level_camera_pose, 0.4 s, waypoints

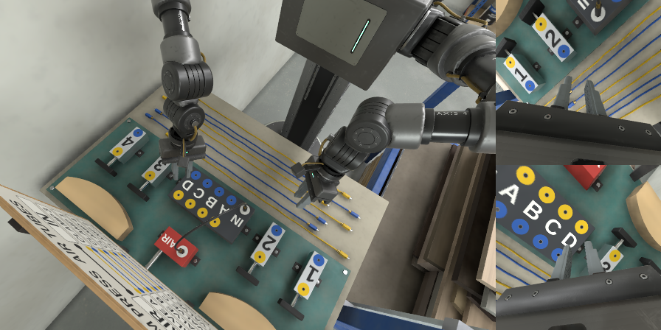R -146 652 268, -15 93 -34, -91 -27 -31, 24. L 185 628 193, -27 93 -26, -2 27 96, 24. Base. Camera 768, 6 91 42, 100 -7 0
R464663317485593466409473469024 L546657298473593474498527596024 B500500500

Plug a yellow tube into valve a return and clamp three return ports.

R455667357476597497422479440024 L573663292505597476529522593024
